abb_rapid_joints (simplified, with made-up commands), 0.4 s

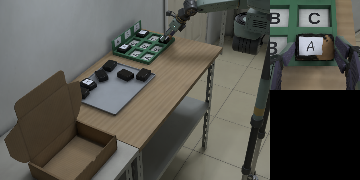R joints 91 97 -92 120 -107 55 40, 728 -221 47, 58 -3 -82, -5 -100 0, 75. Torso joints 618. Base. Camera -66 1415 999, 43 -68 -59, -86 -50 -5
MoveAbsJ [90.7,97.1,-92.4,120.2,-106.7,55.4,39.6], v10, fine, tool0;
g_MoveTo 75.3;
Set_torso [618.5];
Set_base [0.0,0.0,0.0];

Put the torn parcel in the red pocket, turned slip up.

MoveAbsJ [90.7,97.0,-92.6,120.3,-107.0,55.4,39.7], v10, fine, tool0;
g_MoveTo 71.6;
